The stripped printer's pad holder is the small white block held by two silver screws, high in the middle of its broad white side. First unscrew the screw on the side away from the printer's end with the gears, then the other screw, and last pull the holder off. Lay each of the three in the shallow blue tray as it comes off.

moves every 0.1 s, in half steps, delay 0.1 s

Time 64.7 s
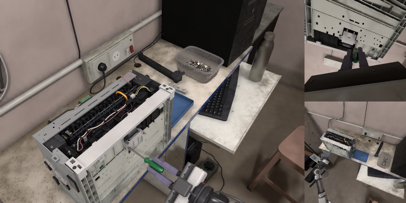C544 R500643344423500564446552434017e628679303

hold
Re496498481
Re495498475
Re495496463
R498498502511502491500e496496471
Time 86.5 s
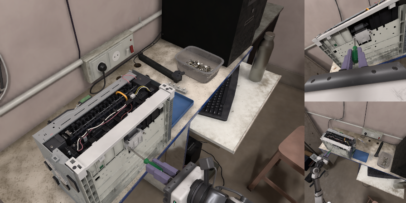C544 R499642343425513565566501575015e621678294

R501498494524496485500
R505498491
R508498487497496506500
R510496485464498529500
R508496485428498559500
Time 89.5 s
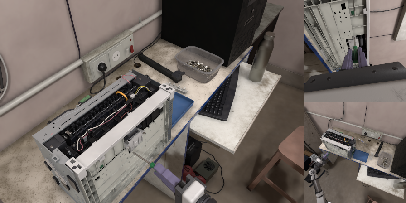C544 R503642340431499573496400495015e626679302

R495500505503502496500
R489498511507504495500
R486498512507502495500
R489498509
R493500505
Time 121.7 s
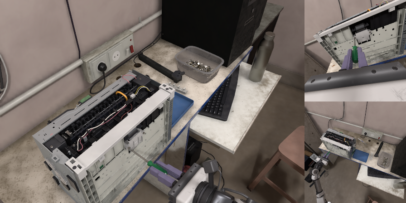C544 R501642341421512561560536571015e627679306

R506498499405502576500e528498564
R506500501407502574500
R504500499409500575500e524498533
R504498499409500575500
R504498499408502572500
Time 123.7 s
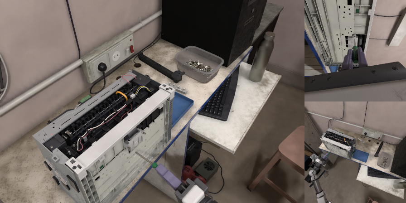C544 R504642340433498574490401488015e626679303

R500500502500500502500
hold
R500500500
hold
R496500503500498498500
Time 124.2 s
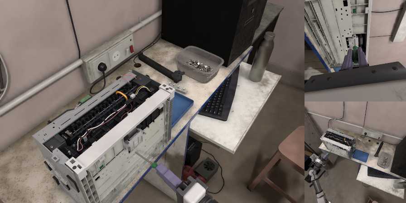C544 R504642340433498574492401490015e626679303

R490498515501492496500
R487498520501490496500
R488498517
R491500509
hold
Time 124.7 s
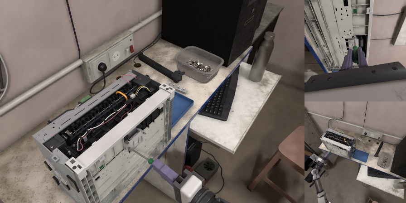C544 R502642343429499570490401489015e626679303

R500500500
hold
hold
R498498500
hold
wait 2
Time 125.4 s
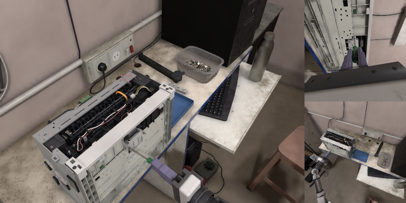C544 R501641343429499570490401489015e625679302

R496500501
R496500503500500502500
R497500504489500511500
R500500502484500514500
R498498502507500495500
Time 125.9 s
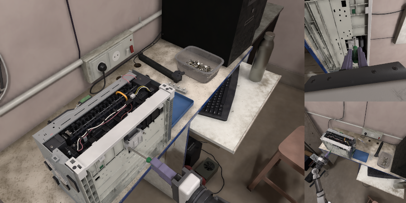C544 R501642344429500570496400495015e625679301

R500498500531500476500
R500500500511500493500
R500502500478500517500
R500500500489500509500
R500498500518500486500
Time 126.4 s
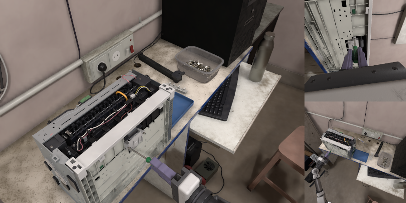C544 R501642344429499570493401492015e625679301

R500498502516500488500
R498500502498500502500
R498500502491500507500e496500501
hold
hold
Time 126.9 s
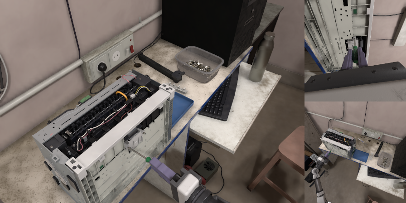C544 R500641344429499570490401488015e625679301

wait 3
R498500502
R497500504
hold
hold
R496498503536500472500
R494496503574500441500
R494496503592500428500
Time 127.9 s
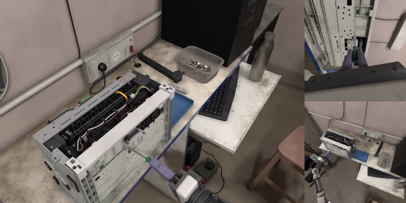C544 R500641344429497570470411466015e625679302

R494496503593498426500
R494496503593498426500
R494496503593498426500
R492498503595500426500
R492500501595500426500
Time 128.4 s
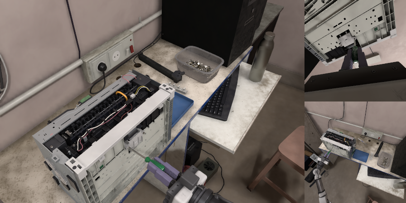C544 R500640343424493564436496424015e628679307

R492500503595500426500
R494500503595498426500e502500500
R494500503595498426500
R494502503595500426500
R494502503595500426500
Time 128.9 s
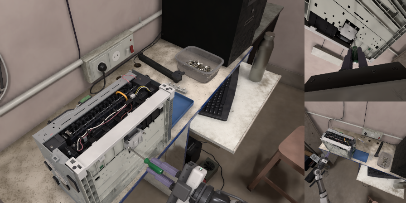C544 R499641342419497559467585459015e629679308

R494502503594500428500
R493504505594498428500
R495504505596498428500
R495502505597498426500
R495502505595498426500
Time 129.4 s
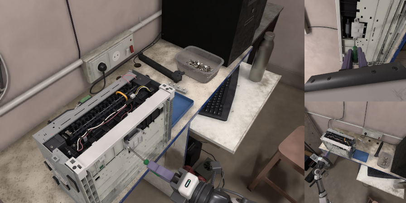C544 R499642342420505560533587537015e627679305

R495502505594496428500
R497502508596496428500e490498487
R497500508597496426500e491498491
R497500508590496431500
R499498504558496457500
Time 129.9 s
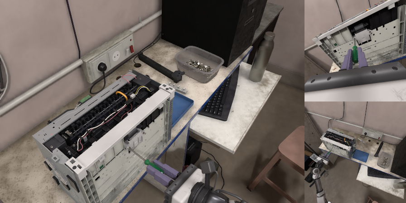C544 R499643343425509565565501576015e624679300

R502498498
R505498495506498497500
R510498489497500506500
R510496487464500531500
R508496487428500559500
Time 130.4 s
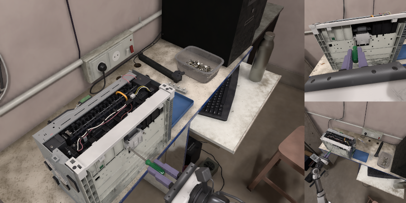C544 R501643341424507564565502576015e626679303

R501498494410500573500
R499498494405500574500
R503496494405502576500e513500520
R505494495405502576500
R504496499405502576500
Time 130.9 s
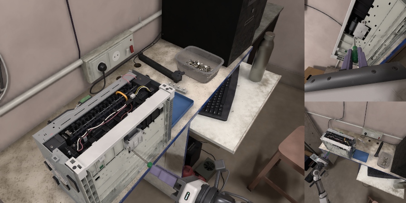C544 R501642340420504559530589535015e630679310

R503494496405500576500
R504494499405502576500e509500507
R504496499405502576500
R506496501405502578500
R506496501405500578500
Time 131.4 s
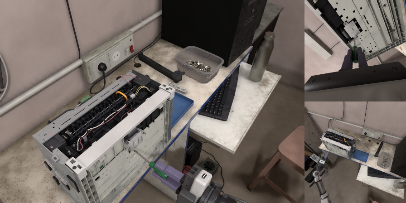C544 R502640339420495560462581456015e632679312

R508498501405500578500
R508500501405500576500
R506500501405500576500
R506500501405502576500
R508502501405502578500
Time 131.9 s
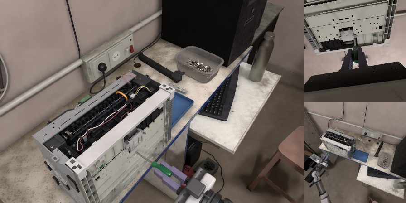C544 R504640340425492565436485425015e631679312

R506504501405500578500
R502504502405500576500
R500504502403500576500
R497504504405502576500
R497504504412502573500
